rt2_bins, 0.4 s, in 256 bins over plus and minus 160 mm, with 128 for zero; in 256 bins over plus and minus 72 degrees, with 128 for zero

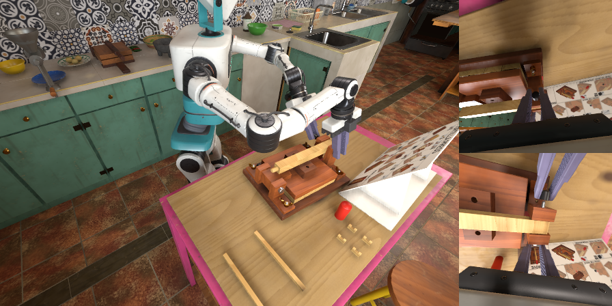R 574 -302 135, 28 -4 -96, 81 54 21, 20. L 505 -194 127, 39 -59 -71, 84 55 0, 19. Base. Camera 200 -920 678, -4 73 -68, 100 7 1

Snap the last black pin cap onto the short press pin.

0 128 128 128 128 128 128 255 132 122 128 128 128 128 255 128 128 128
